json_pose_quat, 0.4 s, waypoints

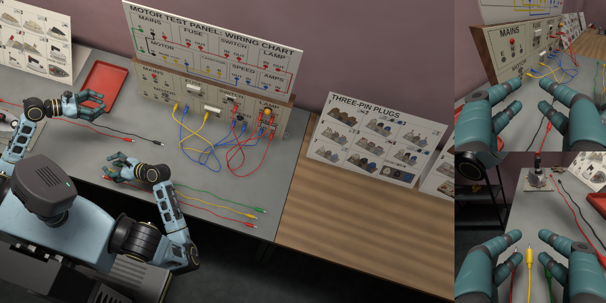R 337 46 67, -1 91 -42, 100 1 0, 21, tips 18 -19 131, 19 19 131, -19 19 131, -19 -19 131. L 502 128 209, 55 -78 -29, -82 -57 0, 23, tips 19 19 131, 19 -20 131, -19 -19 131, -19 19 131. Base. Camera -121 -527 1682, 37 11 -92, 32 -95 2
{"right": {"position": [0.337, 0.046, 0.067], "rotation": [0.381, -0.593, -0.599, -0.380], "gripper": 0.021, "thumb": [0.018, -0.019, 0.131], "index": [0.019, 0.019, 0.131], "middle": [-0.019, 0.019, 0.131], "ring": [-0.019, -0.019, 0.131]}, "left": {"position": [0.502, 0.128, 0.209], "rotation": [0.274, 0.712, -0.373, 0.527], "gripper": 0.023, "thumb": [0.019, 0.019, 0.131], "index": [0.019, -0.020, 0.131], "middle": [-0.019, -0.019, 0.131], "ring": [-0.019, 0.019, 0.131]}, "base": [0.000, 0.000, 0.000]}

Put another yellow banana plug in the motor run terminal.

{"right": {"position": [0.334, 0.054, 0.052], "rotation": [0.383, -0.593, -0.601, -0.374], "gripper": 0.022, "middle": [-0.019, 0.020, 0.131], "ring": [-0.019, -0.020, 0.131]}, "left": {"index": [0.019, -0.019, 0.131], "middle": [-0.019, -0.020, 0.131]}}
